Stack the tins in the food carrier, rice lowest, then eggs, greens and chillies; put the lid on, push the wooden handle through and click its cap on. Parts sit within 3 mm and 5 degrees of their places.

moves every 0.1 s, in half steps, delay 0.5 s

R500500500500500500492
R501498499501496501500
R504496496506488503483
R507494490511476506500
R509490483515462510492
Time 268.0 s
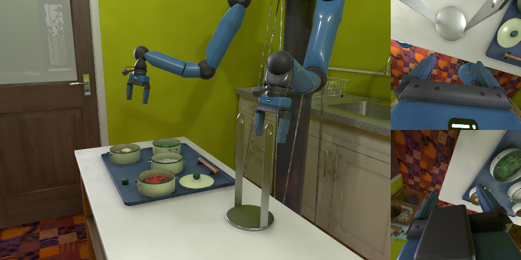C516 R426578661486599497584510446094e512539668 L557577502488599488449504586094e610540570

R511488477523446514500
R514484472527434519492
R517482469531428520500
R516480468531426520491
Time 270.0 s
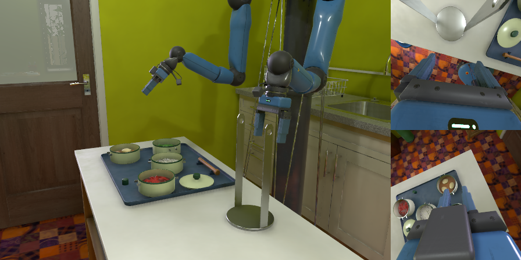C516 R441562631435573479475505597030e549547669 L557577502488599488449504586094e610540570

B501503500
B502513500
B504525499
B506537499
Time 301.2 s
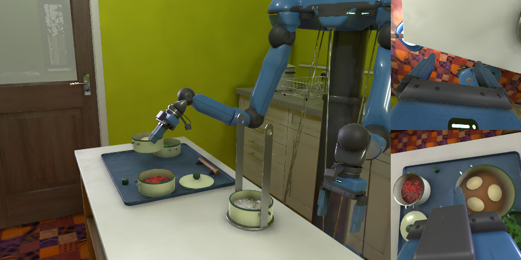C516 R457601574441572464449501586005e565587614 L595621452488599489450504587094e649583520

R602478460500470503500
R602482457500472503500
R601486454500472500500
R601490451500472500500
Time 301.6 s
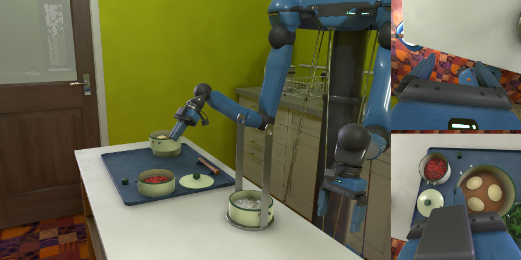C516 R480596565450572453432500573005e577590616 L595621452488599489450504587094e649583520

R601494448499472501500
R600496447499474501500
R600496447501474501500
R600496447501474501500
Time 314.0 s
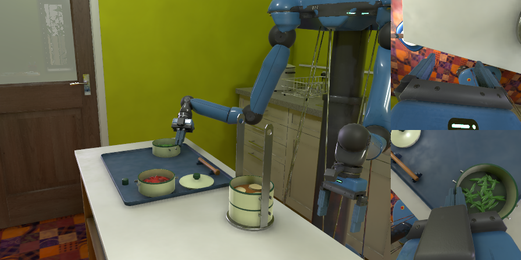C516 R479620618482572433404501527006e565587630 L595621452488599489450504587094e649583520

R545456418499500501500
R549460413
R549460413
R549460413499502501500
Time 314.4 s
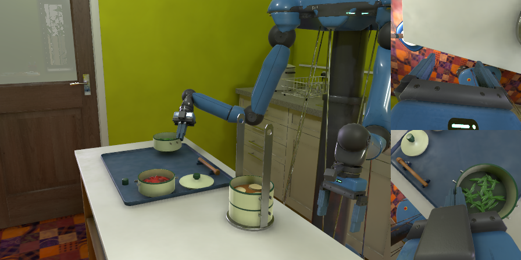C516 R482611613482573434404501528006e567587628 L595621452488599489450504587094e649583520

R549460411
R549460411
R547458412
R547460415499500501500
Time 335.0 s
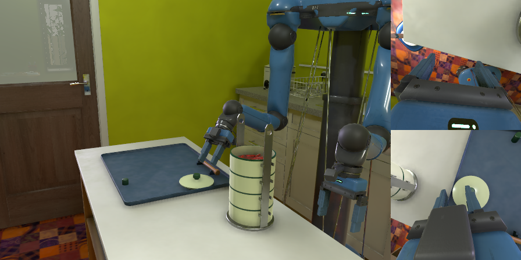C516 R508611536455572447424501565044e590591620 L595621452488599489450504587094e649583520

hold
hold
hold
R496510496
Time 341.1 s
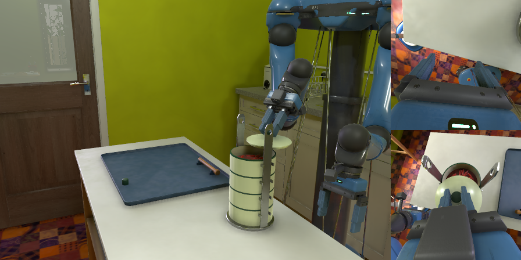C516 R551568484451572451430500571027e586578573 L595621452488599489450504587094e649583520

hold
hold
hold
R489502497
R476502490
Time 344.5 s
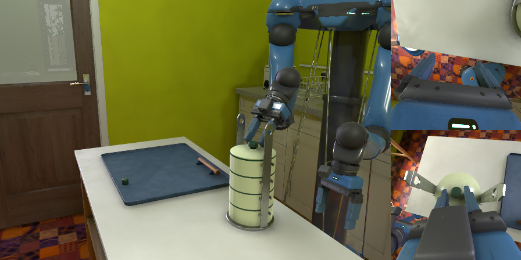C516 R542573480450571451430500571040e583578574 L594620456486598489465505593094e650584523

R437512578500506500500 L468486584492590506491
R428514578501508499500 L465488581489588509500
R427512574501506501496 L461492577487586510485
R421512566501506501500 L452496568485584516500
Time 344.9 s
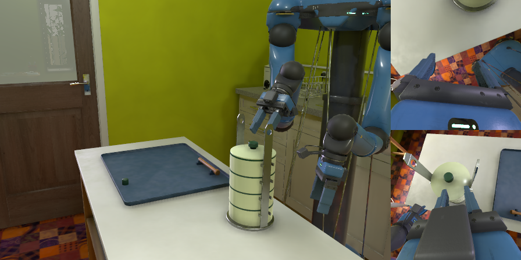C516 R547569494450571451430500572040e585582581 L588617473478597494523511597094e653587530

R417514559500506500494 L448502561482584521493
R410512549500506500500 L444504557479584524500
R404512543 L440504556478582528494
R401510538500504500500 L440504556479582530500
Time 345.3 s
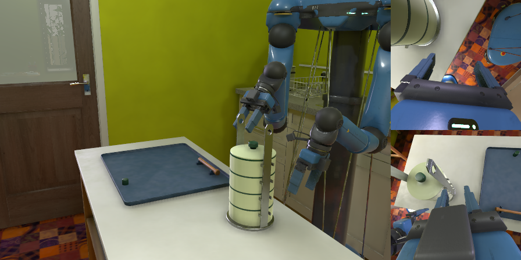C516 R536571509448571453433500574040e582586592 L581615489474596502573518566094e654588535

R403510536500506500496 L441506554478582528493
R404510535500506500500 L441504554478582528500
R405510533500506500500 L441504557479582530494
R418508529 L442504556479582530500
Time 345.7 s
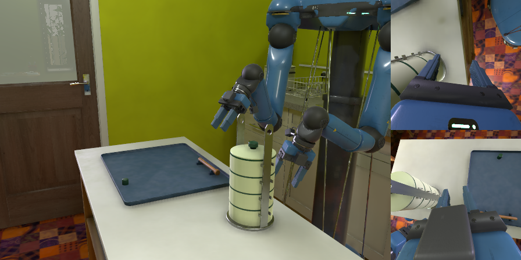C516 R516574524446572455436500577034e578587599 L569615505464593510593537498072e654589538

R435506523501502501500 L444506557478582528493
R455504517501502501500 L444504557478582528500
R472502512 L447504557478582528494
R487500504500502500500 L448506556479582530500
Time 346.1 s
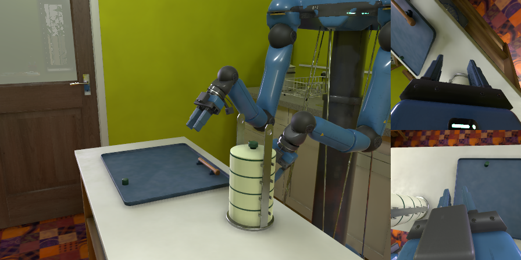C516 R494577532445572457439501579030e570586600 L555616518454586521562549439059e651588539

L448506556479582530495
L449506554478582528500
L451506553478580528500
L458506546480568526500
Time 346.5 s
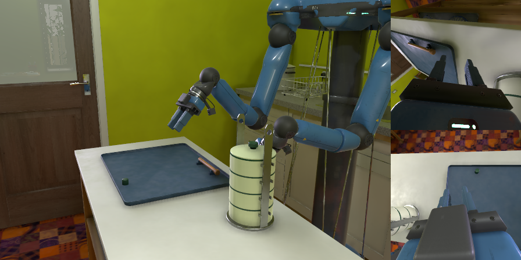C516 R479579537444572459440500580030e563584600 L543617530454581537503543410046e643586537

L466504534483554520500
L478502523489540514500
L486500514494524509500
L494500509496510504500
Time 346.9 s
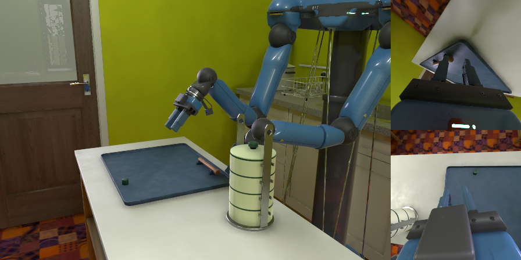C516 R477579537444572459441500581030e562584599 L531619543464579550440522423035e628579536

hold
L501500499500500500500
hold
hold
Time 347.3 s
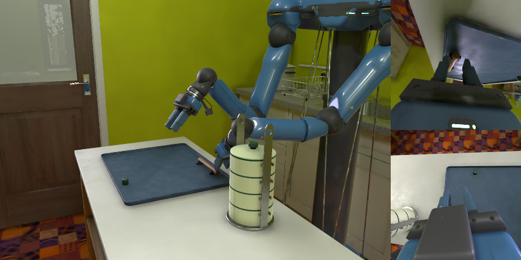C516 R477579538444572459441500581030e562584599 L523620551475580554411503454035e616571537

hold
L499512504
L496524510
L496532513499500501500
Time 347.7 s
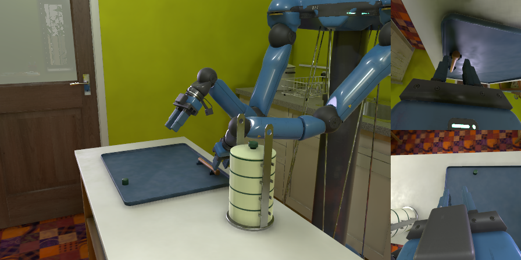C516 R477579537444572459441500581030e562584599 L522620552476581554409500459035e615570537

L496536513
L499530510
R500498500 L499518504
hold
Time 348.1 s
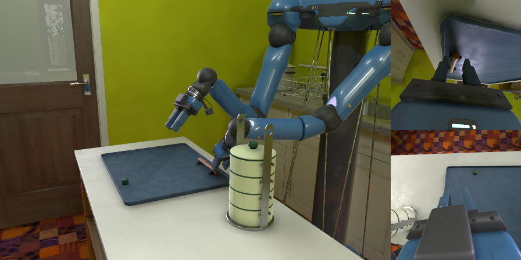C516 R477579537444572459441500581030e562584599 L522622552476581554409500459035e614570537

L499500501
L500498500500500500465
hold
L500500500
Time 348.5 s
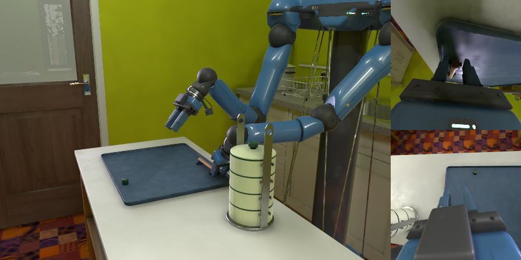C516 R477579537444572459441500581030e562584599 L521629555476581553409500459035e613569538

hold
hold
hold
hold
hold
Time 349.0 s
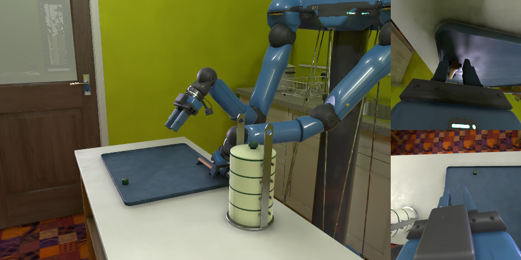C516 R477578537444572459441500581030e562584599 L521629555476581553409500459035e613569538

R493508501500502500500 L501488499
R482518502500504500503 L506476497
R467532502500508500500 L514466489499500501500
R453546502500512500504 L524458479497498506500
R438560503500516500500 L539452466496498510500
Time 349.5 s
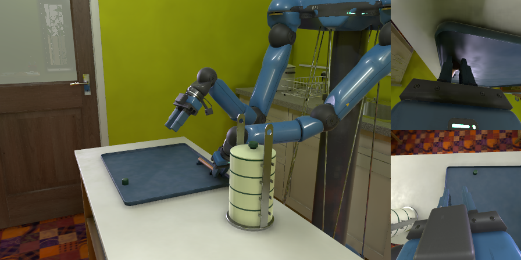C516 R477579537444572459441500581030e562584599 L521630555476581553409500459020e613569538

R429570503499520501500 L555452453494498511500
R424576503499522501500 L566456442493498513500
R422578505500522500500 L573462434493498513500
R422576505500520500500 L576466432492496514500
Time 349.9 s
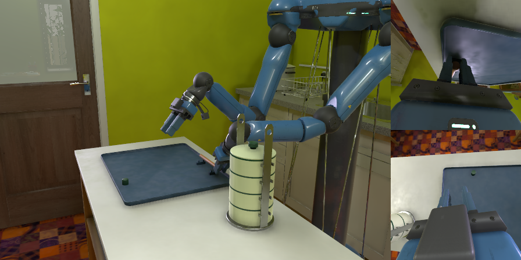C516 R472584538442572462445500583034e562583599 L523624553474581552409498458020e615571538

R425574505501520501503 L577466430490496516500
R434564505500518503500 L577464430490496516500
R448552505499514501500 L576464432492498514500
R463536503500510500500 L576464432492498514500
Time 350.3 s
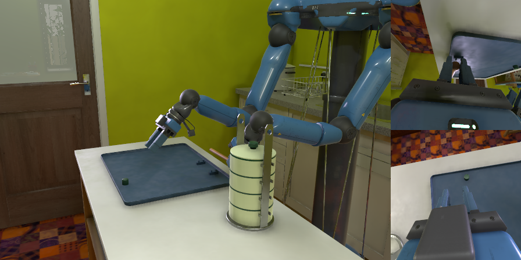C516 R456600538437572471458500591034e557581598 L535614542465581547411487457020e629580537

R479520502500506500500 L577464430492496514500
R492508500 L577464430490496516500
R497502500500502500500 L577462430490496516500
L576462432490496516500
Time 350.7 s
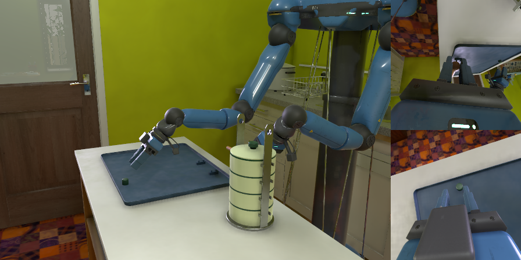C516 R440615539434572480471500596037e548576594 L552606526455580540415474455020e645586536

L576464432492496514500
L574464430492496514500
L569464427492498514500
L555464425492498511500
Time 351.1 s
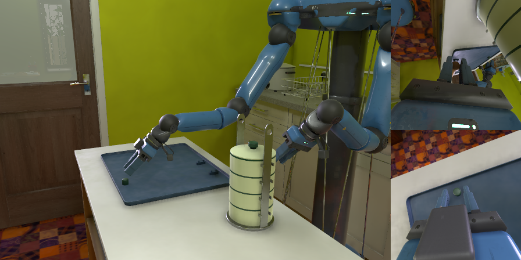C516 R436620539433572482475500597037e543572591 L569598511444576533420461455020e656589537

L538466419493500510500
L512468411496502510500
L491470407499502507500
L474472404499504504500
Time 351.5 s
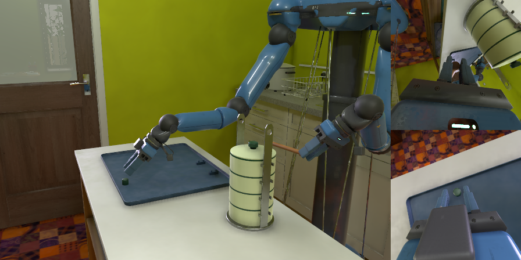C516 R436620539433572483475500597037e543572591 L586589496435571526426449456020e663590537

L465472401499504501500
L462472401499504501500
L464472403500504503500
L464472403500504503500
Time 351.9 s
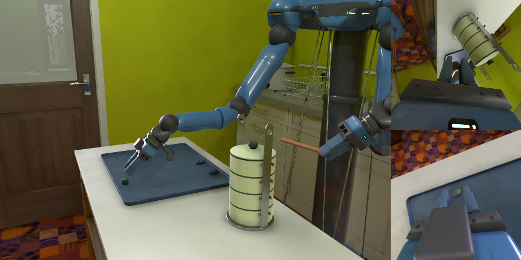C516 R436620539433572483475500597037e543572591 L592582478430567524430442459020e661588527

L463472401499504501500
L461472400499504501500
L463472401499504504500
L463470413
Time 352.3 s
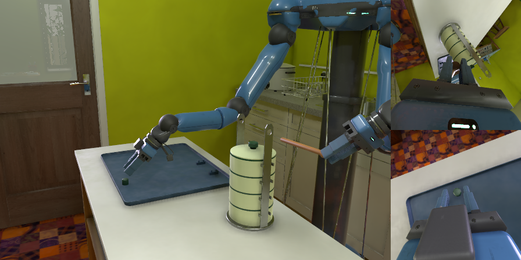C516 R436620539433572483475500597037e543572591 L585576456430566527429441462020e654579507

L464470428497502503500
L467474451496502504500
L473478471
L482484490499500504500
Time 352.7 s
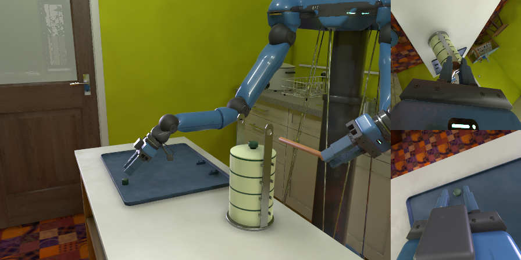C516 R436620539433572483475500597037e543572591 L577570435430564530429439464020e647563488

L487488504
hold
L497498503
hold
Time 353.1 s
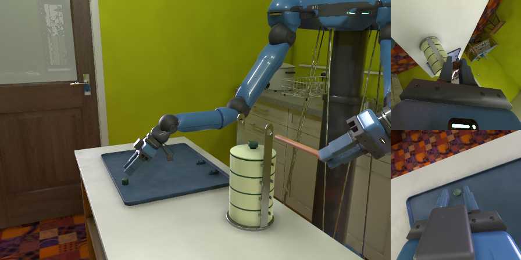C516 R436620539433572483475500597037e543572591 L569564421429563531430437467020e641545475

hold
hold
hold
hold
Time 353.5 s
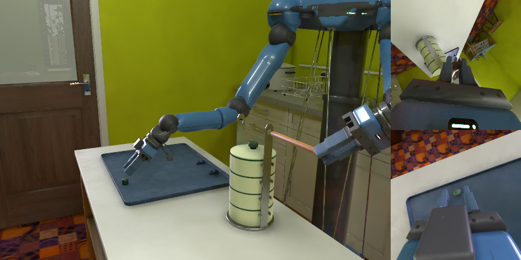C516 R436620539433572483475500597037e543572591 L567562421428562531431436467020e640542475

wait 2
L499498507499500501500
L497500514
L495502523
L489500531
L479498547
L472498562
L467500577
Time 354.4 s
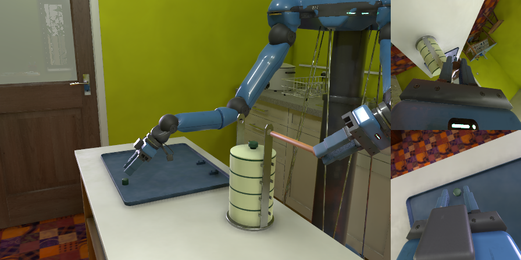C516 R436620539433572483475500597037e543572591 L567562421428562531431435467020e640543475

L464500582
L461500582
L464500577
L474498561
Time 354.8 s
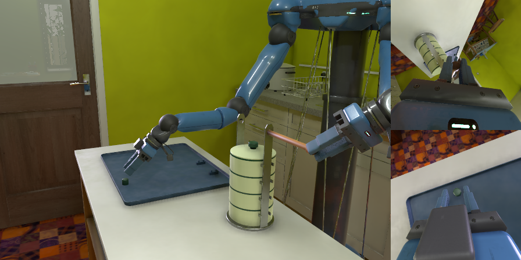C516 R436620539433572483475500597037e543572591 L564562428427562530431435467020e639549480

L481498543
L486500531
L489500526
L492500520
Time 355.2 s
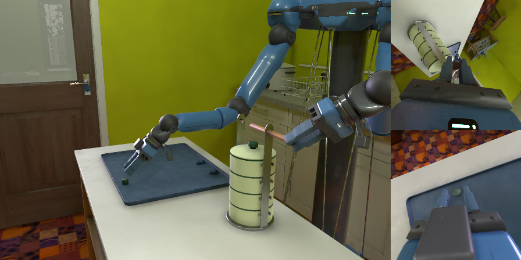C516 R436620539433572483475500597037e543572591 L556563446427562530431435467020e636560490

L493498516
L497498509
hold
hold
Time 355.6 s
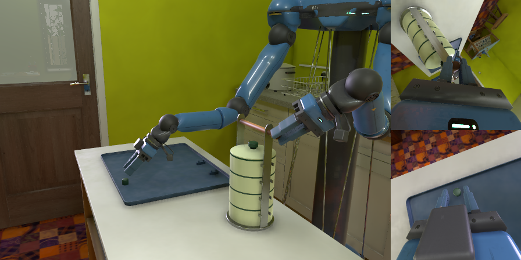C516 R436620539433572483475500597037e543572591 L551563456427562531431435467020e634564496

L500500500
hold
hold
R493510499
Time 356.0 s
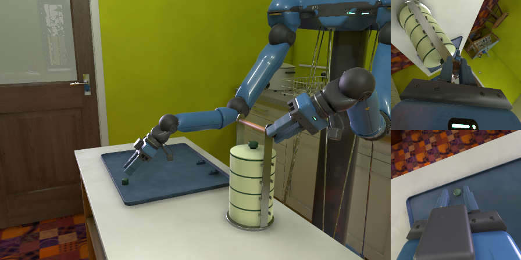C516 R436620539433572483475500597037e543572591 L549562459427562531431435467020e634565498

R486522497
R483530497
R483534497499500501500
R489528497
R493516499 L501498501
R497506500
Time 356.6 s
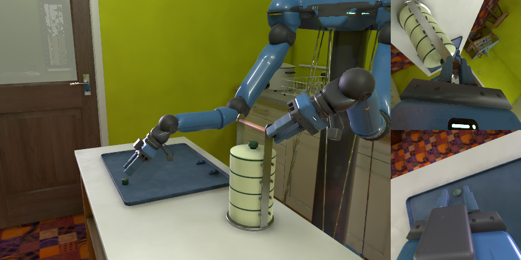C516 R435621539433572483475500597037e543571591 L549563459427562531431435467020e634565498

hold
hold
R501500501500500500463
hold
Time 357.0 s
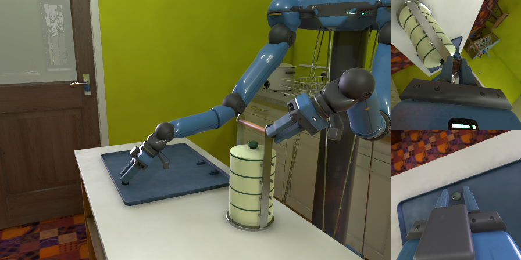C516 R432628538433572482475500597037e538567589 L549563459427562531431435467020e634565498

hold
hold
hold
hold
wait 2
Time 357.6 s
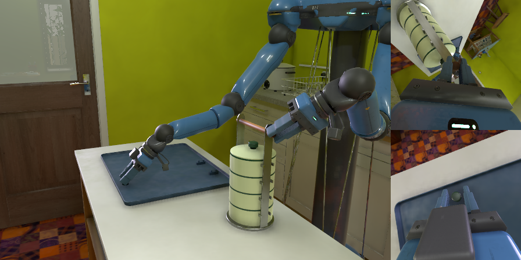C516 R431629538433572482475500597037e538566588 L549562460427562531431435467020e634565498

hold
hold
R501488499
R504476499
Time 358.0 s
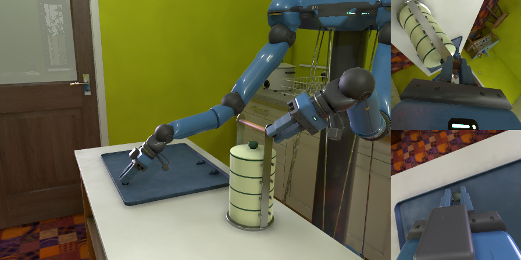C516 R431629538433572482475500597023e538566588 L549563460427562531431435467020e634565498

R514466497497502494500
R524456493493506490500
R540450488489508486500
R554448485484510482500
R566452481480512478500
R575456478477514475500
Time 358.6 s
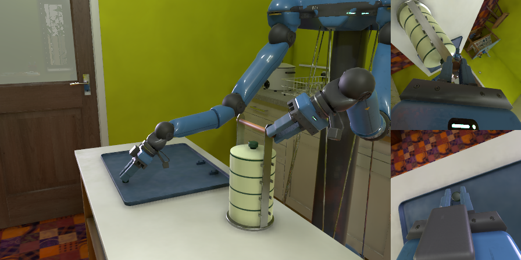C516 R432625538433572482475501597023e539567589 L549563460427562531431435467020e634565498

R578460478477516472500
R578460475477514472500
R578458475477514472500
R576458477477514472500
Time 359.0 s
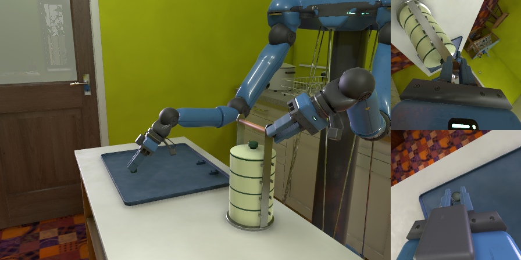C516 R442614535440578479482513598023e544572591 L549563460427562531431435467020e634565498

R576458477477514472500
R579458477477516472500
R578456475477516472500
R578456475477514472500
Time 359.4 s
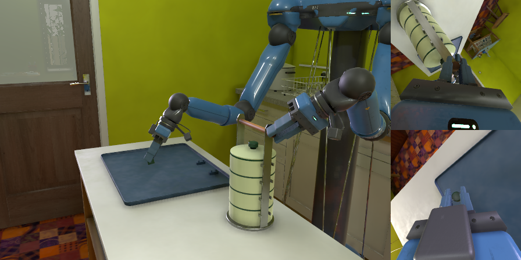C516 R459605530454584471498532595023e549575592 L549562460427562531431435467020e634565498

R578456475477514472500
R576456474477514472500
R575456475477514472500
R578456475474514472500
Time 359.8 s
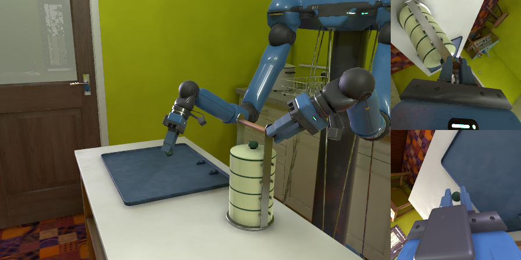C516 R476596526467586461516546587023e553578592 L549563460427562531431435467020e634565498

R578454475474514472500
R575452475477514472500
R575452475477514472500
R573454474477514472500
